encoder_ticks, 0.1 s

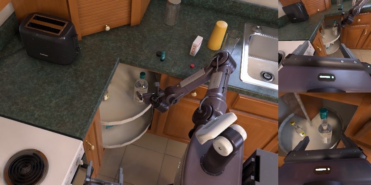R joints 42 101 -87 126 -9 -70 -45, 373 -532 242, 47 -70 -54, -83 -56 0, 110. L joints 26 70 -23 136 -37 14 -123, 409 46 462, 26 -91 -31, -94 -17 -29, 110. Torso joints 601. Camera 237 407 1494, 12 -59 -80, -96 -28 6
2531,3193,1056,3487,1941,1251,1537,110,2347,2848,1782,3594,1625,2213,653,110,601

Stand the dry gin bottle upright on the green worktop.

2641,3124,1006,3441,1712,1209,1735,110,2347,2847,1782,3594,1625,2213,653,110,601
